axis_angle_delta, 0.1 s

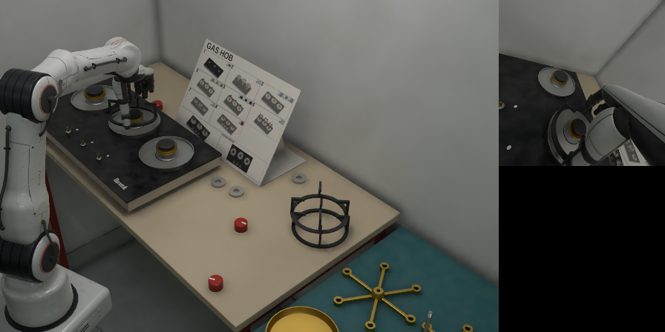R 682 200 123, 2 2 -100, 86 51 3, 130, tips 20 -5 178, 29 128 181, 6 165 172, -17 144 172, -40 141 149. Base. Camera -591 -940 1187, 69 39 -61, 49 -87 0

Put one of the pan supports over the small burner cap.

position: 0.0 0.0 0.0; rotation: -0.26 -0.79 0.56 0.4; gripper: 11.5; thumb: -0.1 1.4 0.2; index: 0.0 0.0 0.0; middle: 0.1 -1.8 0.3; ring: 0.0 0.0 0.0; little: 0.0 0.2 -0.1
base: 0.0 0.0 0.0
